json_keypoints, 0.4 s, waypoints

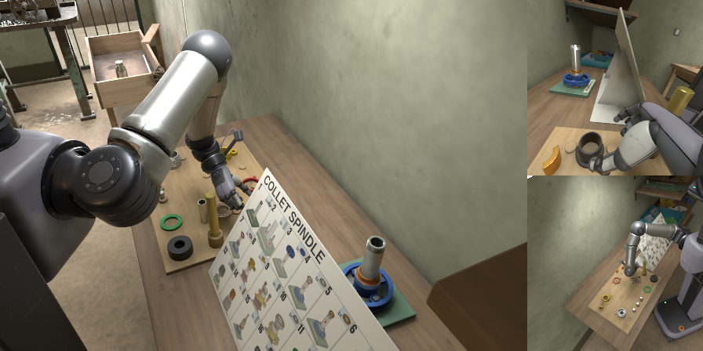R 370 -273 91, 13 -61 -78, -98 -21 0, 44, tips 12 1 104, 13 77 105, 6 37 62, -8 34 55. Base. Camera -295 -461 730, 76 17 -62, 21 -98 -1
{"arm": {"points": [354.5, -200.3, 185.1, 401.5, -266.3, 91.1, 339.3, -279.7, 91.0], "thumb": [12.3, 0.7, 104.5], "index": [12.7, 77.0, 105.4], "middle": [5.6, 36.6, 62.2], "ring": [-8.5, 33.8, 55.3]}, "base": [0.0, 0.0, 0.000]}

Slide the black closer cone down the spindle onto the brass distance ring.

{"arm": {"points": [361.0, -228.4, 157.2, 407.9, -293.6, 62.4, 345.5, -307.6, 62.8], "thumb": [12.3, 0.1, 104.4], "index": [12.8, 77.2, 105.4], "middle": [5.6, 36.6, 62.3], "ring": [-8.5, 33.8, 54.6]}, "base": [-0.1, -0.1, 0.000]}
